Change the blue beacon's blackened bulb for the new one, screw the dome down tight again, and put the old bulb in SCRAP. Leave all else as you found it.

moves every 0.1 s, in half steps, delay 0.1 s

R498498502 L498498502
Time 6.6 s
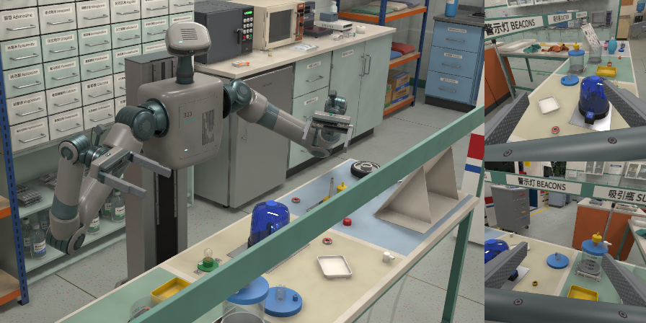C521 R447675648591522465463504407128e367741691 L571680744475523406403493524128e585724868

R498494502 L498494502
R498484502e500486500 L498484502e500488498
R500470502e502472500 L500470502e500472498
R500454502e502456500 L500454502e500456500
R500440502e500442496 L498440502e502444498
R498430502e497432492 L498430502e506436495
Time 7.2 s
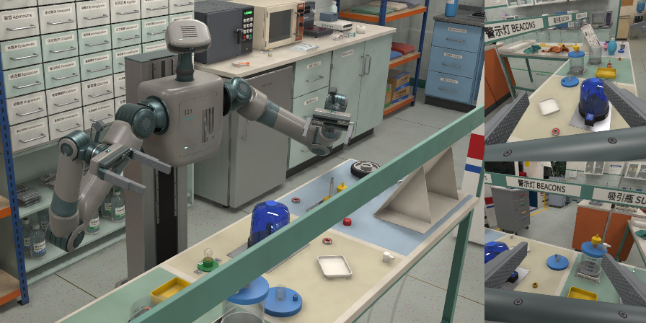C521 R447671648591522465463504407128e367737691 L571677744475523406403493524128e585721868

R498430502e497434494 L498430502e504436496
R498432502e497434494 L498432502e504438496
R498438502e500442498 L500440502e500442498
R498440502e500442500 L500442502e500444498
R498442502e502444502 L500442502e498444500
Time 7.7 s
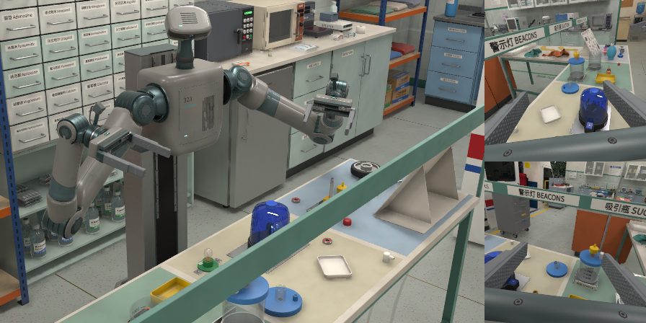C521 R447659648591522465463504407128e367724690 L571664744475523406403493524128e585709868

R500438502e502442500 L498438502e500442500
R500438502e502440500 L498438502e500440498
R500438504e500440500 L498438502e500442498
R498440504e500442500 L498440502e500442500
R498440502e500444500 L498442502e500444500
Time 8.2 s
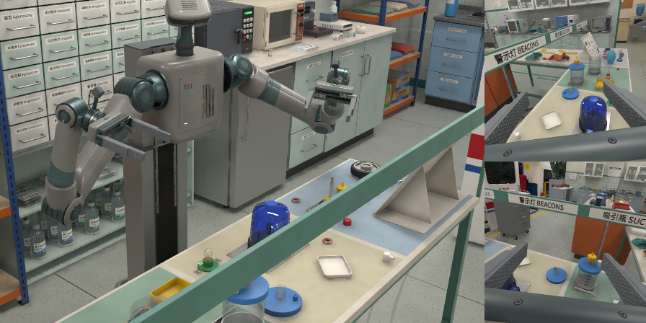C521 R447647648591522465463504407128e367713690 L571653744475523406403493524128e585697868

R498446502e502448502 L498446502e498446500
R498454502e505456510 L498454502e494454503
R498470502e505470510 L500470504e494468503
hold
hold
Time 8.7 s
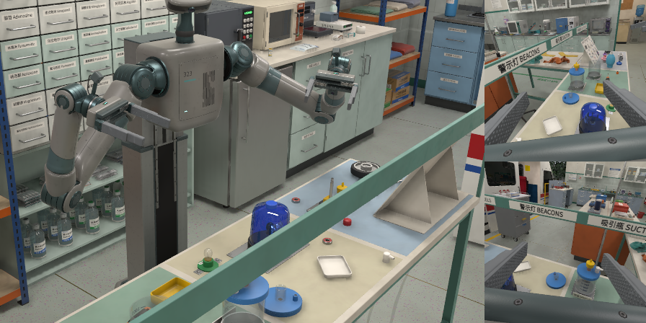C521 R447638648591522465463504407128e367703691 L571643744475523406403493524128e585687868

hold
R500496502 L498496500
hold
hold
hold
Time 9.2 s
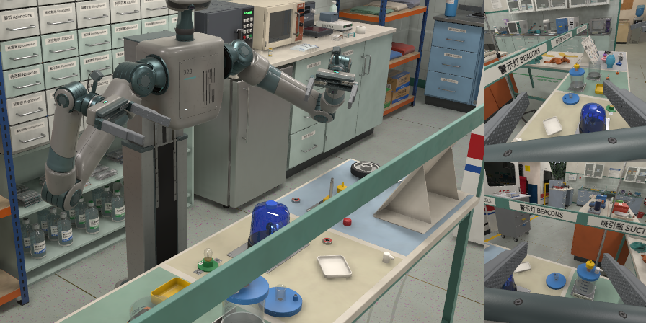C521 R447637648591522465463504407128e367703691 L571642744475523406403493524128e585686868

B499496501
B496485504
B492470508
B488456512
B486446514
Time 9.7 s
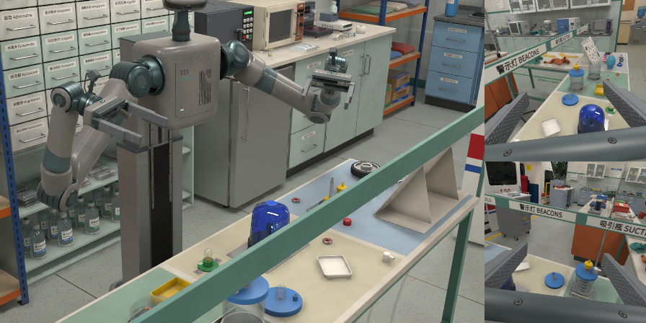C521 R444636644591522466464503407128e364703687 L566643743476522406403492523128e579686867

B485442515
B485444515
B486450513
B489461510
B493474507
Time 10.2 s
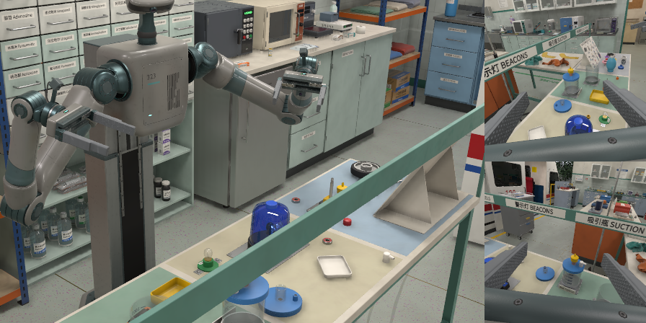C521 R426637627593522471469504405128e346703667 L543642732481523405402493518128e551686858

hold
hold
hold
hold
hold
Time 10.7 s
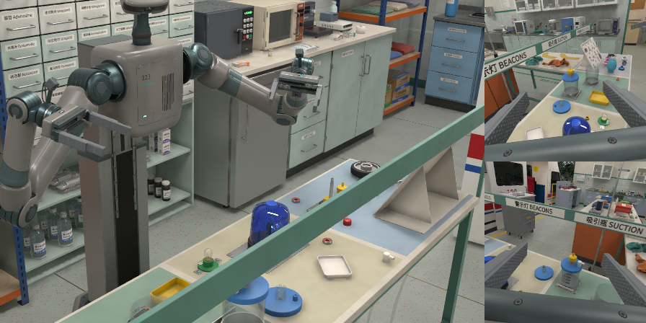C521 R425637626593522472470504405128e342702662 L542643732482523404402493517128e545686856

hold
hold
L500498504
hold
hold
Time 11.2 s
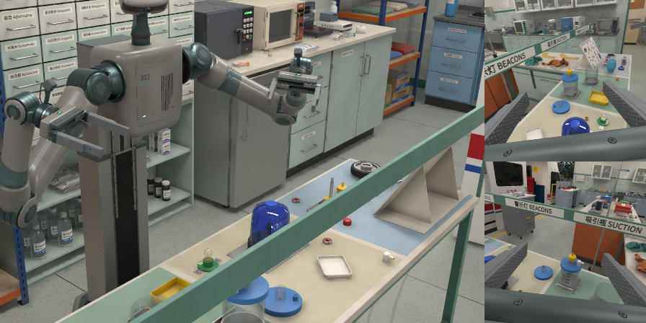C521 R424637625593522472470504405128e342703662 L540642731482523404402493517128e545686855

hold
hold
R504510496504502502460 L502506502503504492460
R511524489511506505460 L508518503506508479460
R522550476523512512460 L516536505512518459460
R533576465534520517460 L525556506519528440464
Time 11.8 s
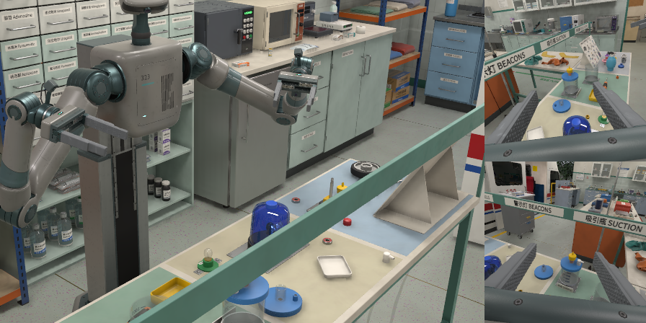C521 R425638624593523471469506405088e342703662 L541643731481525405402496519088e546686855

R542604450544528522471 L535572511523538424500
R547626441553534525500 L542582516526548411500
R544638436557542529500 L547584526528558407500
R542644434561548531500e513476471 L549582534530566407500
R534648435561556533500e525474464 L552578541528572411500
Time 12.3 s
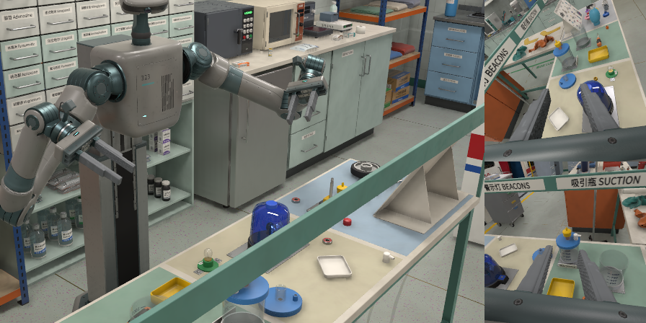C521 R433658615583544466451527417044e340701661 L548657733476548415418538544052e550679853

R528646435559562533500e540474458 L555572547528578415500
R520642438555570533500e548472453 L557566555527584419500
R515636440553574533500e543456446 L560560559525588425500
R509626445547578534500e541442440 L558550561524588434500
R501616450543582534500e538428434 L552540559523582446500e524442480
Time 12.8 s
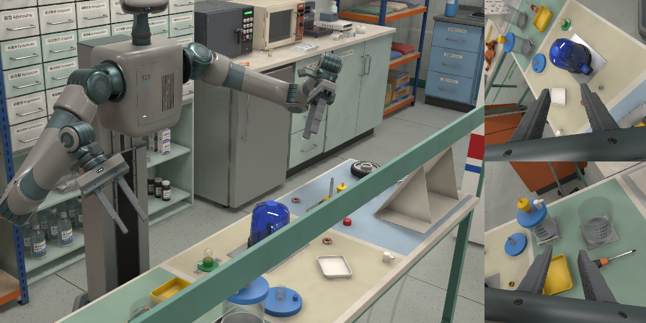C521 R439687602555574462418539458044e347696654 L559671741474575440482558580052e555670847

R494608454537584533500e546426435 L541528548518566458500e519446490
R488602459531586533500e559432438 L532518537513548471500e516450501
R487602465523584532500e567446448 L518510524506528483500e508468499
R487602471519582530500e574458457 L509504513503514492500e506482499
R488602477513572529500e571470469
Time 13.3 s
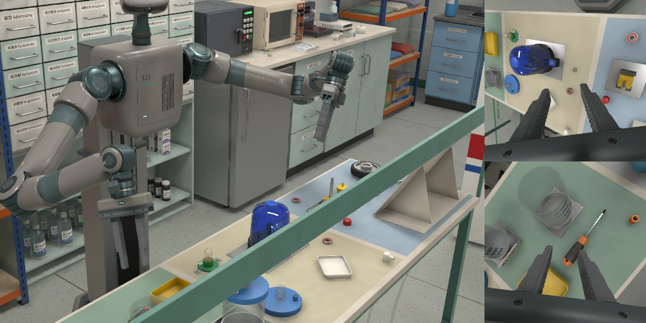C521 R439709593515592464404523518044e356683641 L567677749475588460532547582052e559661846

R488596483508560523500e564480478
R491580489504544518500e547484484
R493560495501528512500e531484487
R494536497501516506500
hold
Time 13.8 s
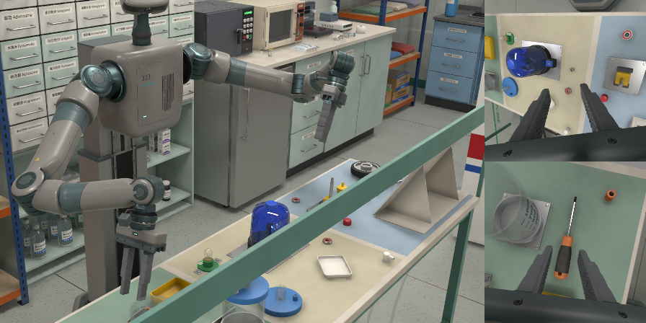C521 R437727589487595470417506555044e366678636 L568678750475589461535546582052e559660846

hold
hold
R500498502 L498498502
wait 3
R498496502 L496498502
R498494504 L496496504
hold
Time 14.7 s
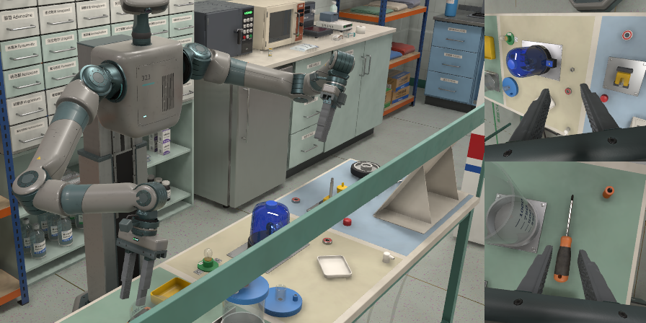C521 R437729589485595471418505558044e367677636 L568678750475589461535546582052e559660846

hold
L498498502
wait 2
R496508498
R495520494
R491538489
R488554483
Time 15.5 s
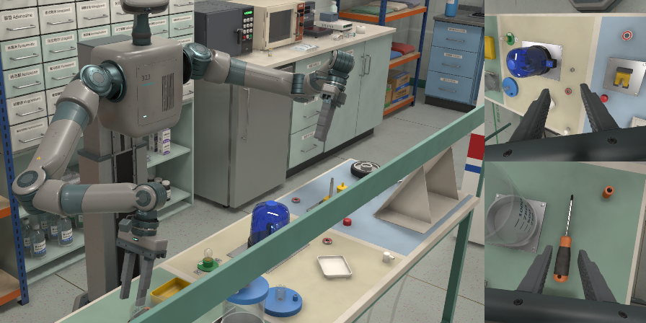C521 R436730588485595471418505558044e366677636 L567677750475589461535546582052e559660846

R486566479
R486574477
R488566479498500500500
R488556483
R491540489
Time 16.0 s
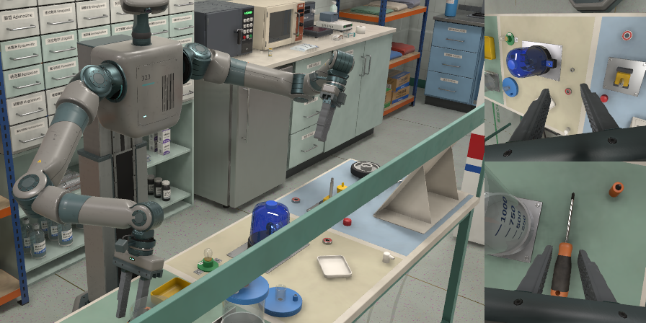C521 R434742584485595471418505558044e366681638 L567677750475589461535546582052e559660846

R495526492
hold
hold
hold
hold
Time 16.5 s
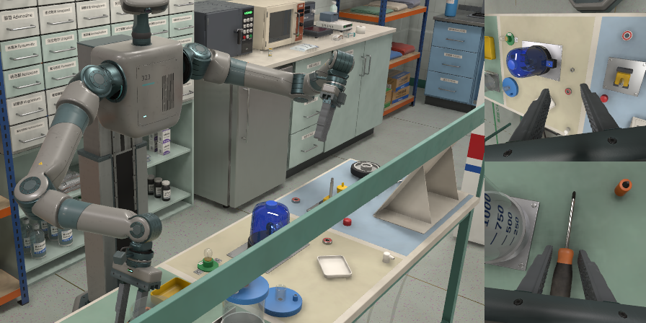C521 R433748582485594470419505558044e366682639 L567677750475589461535546582052e559660846

R498498502500500500460
R498498502500500500460
R498498502500500500465
hold
R498496502
R498488502
R498476502
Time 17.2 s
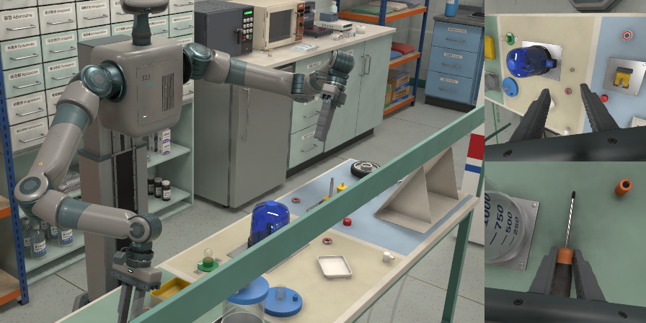C521 R433748583485594470418505558026e366682639 L567677750475589461535546582052e559660846

R503452506
R509428513502500498500
R518402524504500498500
R526382538508500497500
R535372549510498497500e525444472
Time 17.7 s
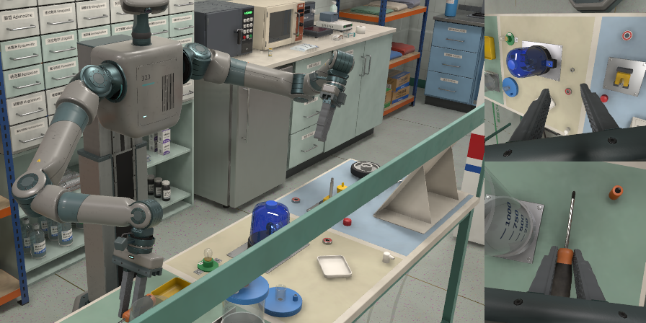C521 R435737585486595471418505558026e366679637 L567677750475589461535546582052e559660846

R542370560512498497500e529426465
R548372568514498497500e531408461
R551376576516498497500e535402463
R556380581516498495500e539402466
R558384585518498494500e545400470
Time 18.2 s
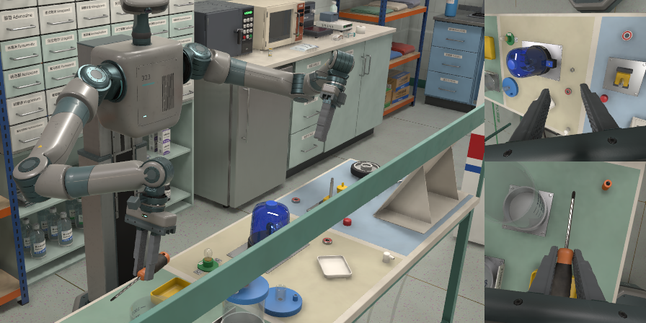C521 R444713596489597478418503557026e370666631 L567677750475589461535546582052e559660846

R560386589518498494500e552404475
R563388591518498494500e552402479
R565390592518498494500e553398483
R567396596518498494500e559400489
R571408600520498494500e560402492
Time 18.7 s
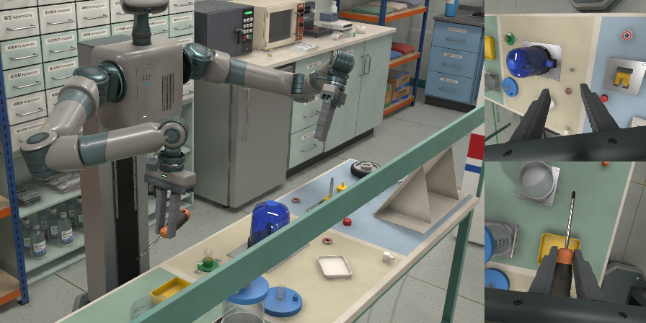C521 R457692613493599489417500556026e378647626 L567677750475589461535546582052e559660846

R576422607521498492500e562408498 Le500502496
R581446615521498492500e566436502
R585462621523496492500e573466505
R590480624523496492500e583490508 Le502500496
R590492626525496490500
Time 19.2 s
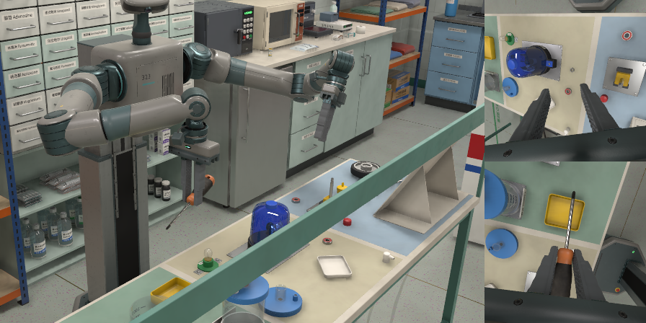C521 R473679634498600502416497554026e390631625 L567677750475589461535546582052e559660846

R592498628525496490500
R592500630525498490500
R592502630523496490500
R592500628523496490500
R592498628523496488500
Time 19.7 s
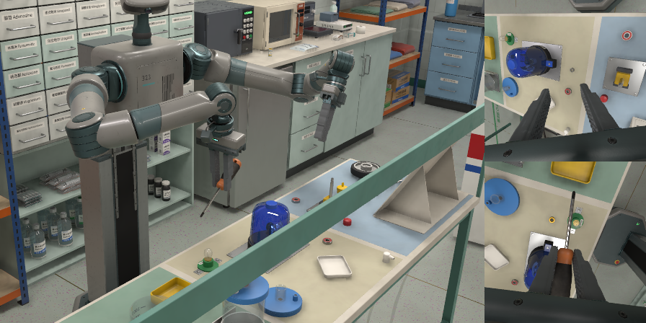C521 R492679658504598518414494551026e406633627 L567677750475589461535546582052e559659847

R592496628523498488500
R592494628525498488500
R592492628525496488500
R592490626525496488500
R592488626523496488500
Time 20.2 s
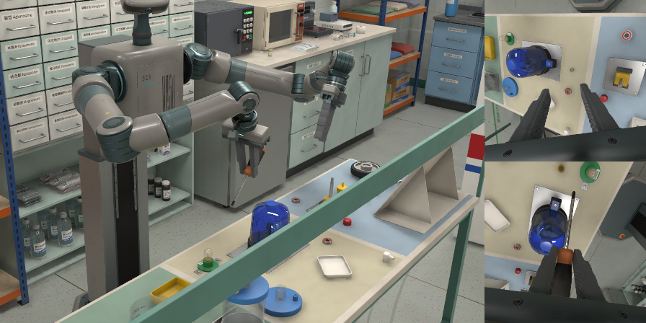C521 R511679682510594533413493548026e424637633 L568677750475589461535546582052e559659847

R592490626523498488500
R592492626523498488500
R590500624523498488500
R587512618523498488500
R580536609521498488500
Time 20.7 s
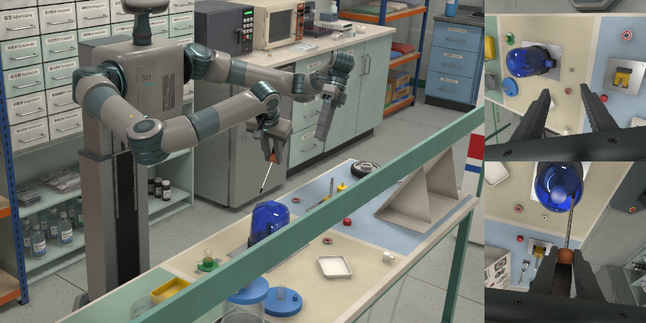C521 R530678706516587547411492545026e441642642 L568677750475589461535546582052e559659847

R571560596519498490500
R560586581517498490500
R550606568515498493500 L494498497
R541612556511500493500 L485500489
R534606547509500493500 L472502477
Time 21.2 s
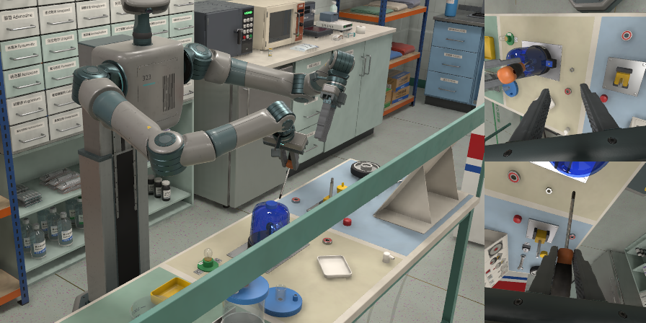C521 R543692723520579558410492542026e451654653 L568678750475589461535546582052e559659847

R525584536 L450508460
R517560527506500495500 L435510446502500500500
L435510446
R501514506 L443508453
R498504500 L463504469
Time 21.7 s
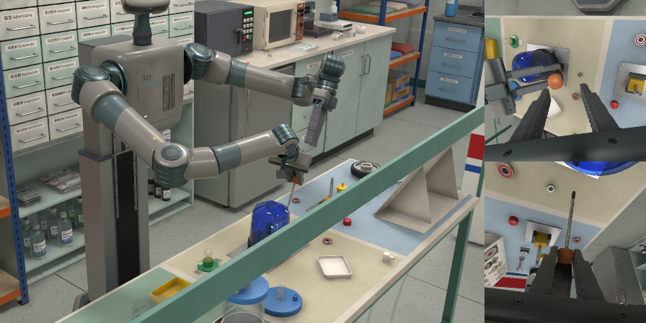C521 R548706730522576561409493542026e454665659 L558680742475589462535545582052e559661841

hold
hold
hold
hold
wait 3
R494496499 L496498498
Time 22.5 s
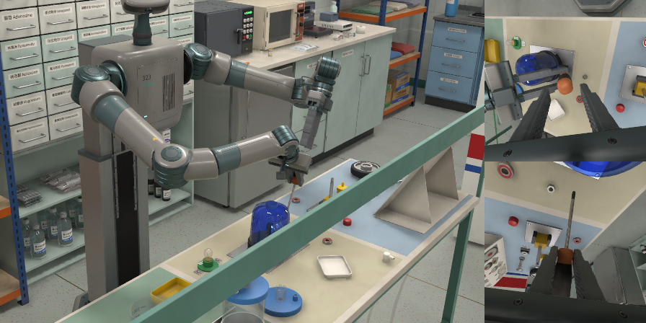C521 R548707730522576561410493542026e454666659 L555680740475589461534545582052e560663838

hold
hold
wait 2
L494506497
L491518491
L484536483
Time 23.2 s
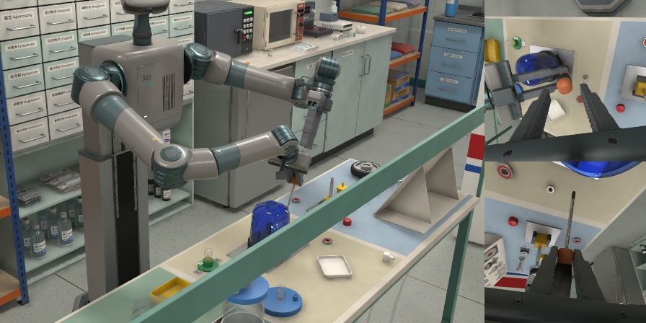C521 R548707729522576561410493542026e453666658 L555680739475589461534545582052e559663838

L482552476498500500500
L477566468
L477572466
L477568468
L479562472
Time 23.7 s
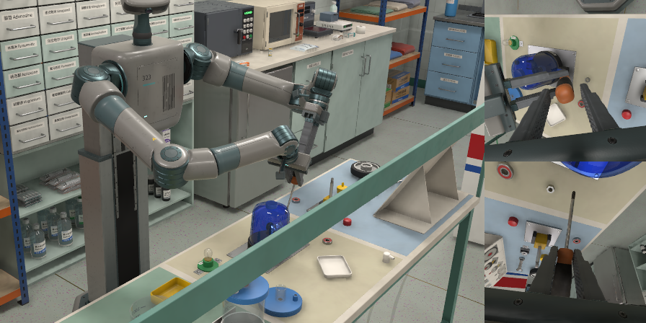C521 R548707729522576561410493542026e453666658 L552690735475589461534546582052e558668836

L482546478
L487532485
L493516491
L496508496
hold
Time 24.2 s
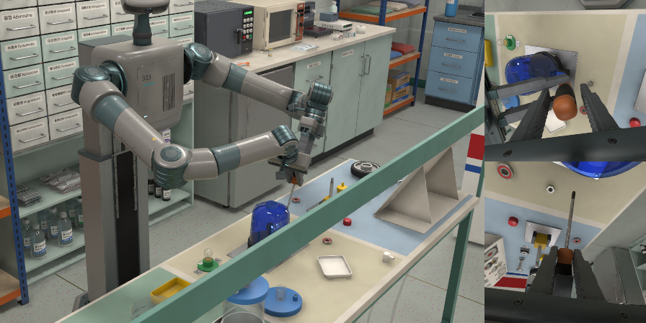C521 R548707729522576561410493542026e453666658 L549700731475588461534546582052e556673835

hold
hold
hold
L496498500500500500460
L496498500500500500460
L496498500500500500460
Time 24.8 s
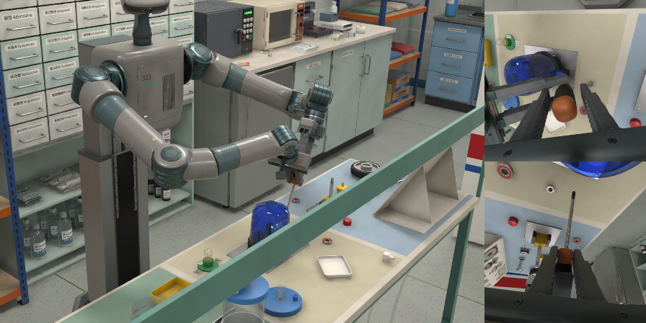C521 R548707729522576561410493542026e453666659 L549700731475588461534546582046e556674835

L498498500500500500490
L498498500500500500490
L498498500500500500490
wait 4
R498498498500500500530
hold
hold
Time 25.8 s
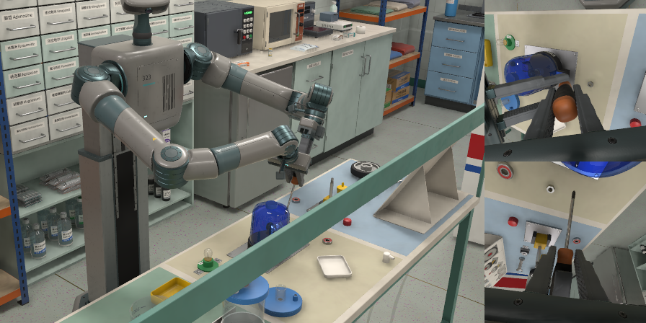C521 R548707729522576561410493542047e453665659 L549700731475588461534546582029e556674835

R496498500 L496496498
R496494496
R493486493
R488474479498498498500
R481460464496496496500
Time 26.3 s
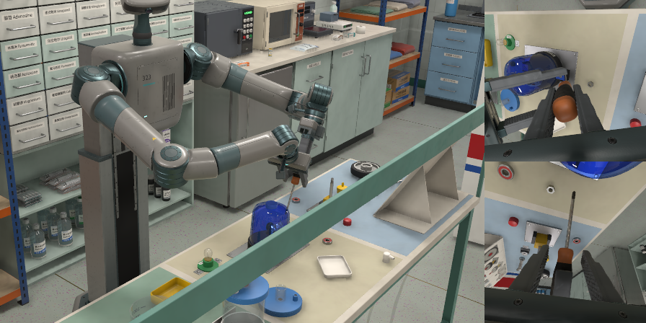C521 R548706729522576561410493542056e453665658 L549700730475588461534546582029e556674835

R469452443491490491500
R453446424482480482500
R433452404471468473500 L490496499502502498500
R417458389458454464500 L480494496504504496500
R405470380450444458500 L455490492505506493500
